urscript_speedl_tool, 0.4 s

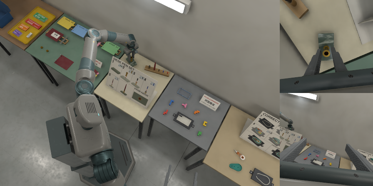R 258 1242 114, 29 7 95, 95 -12 -28, 128. L -40 1671 1118, 0 100 0, -78 0 -63, 32. Base. Camera 1738, 2 91 42, 100 -2 0

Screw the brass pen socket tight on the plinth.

speedl(in_tool([0.000, 0.000, 0.000, 0.00, 0.00, 0.00]), a=5) # right
rq_move(0) # right
speedl(in_tool([0.000, 0.001, 0.000, 0.01, 0.01, -0.99]), a=5) # left
rq_move(255) # left
set_base([0.000, 0.000, 0.000])
